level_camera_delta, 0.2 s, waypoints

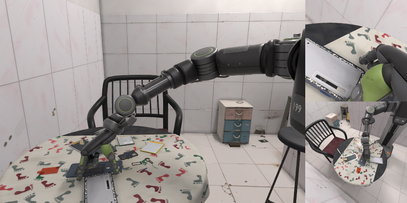R -162 361 551, 13 95 -28, -95 4 -31, 61, tips 16 -2 113, 17 100 109, 6 50 70, -12 47 63, -26 44 58. Camera 383, 0 26 97, 100 1 0

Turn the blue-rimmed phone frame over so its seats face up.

R499510501500500500501t500500500i500500500m500500500r500500500l500500500
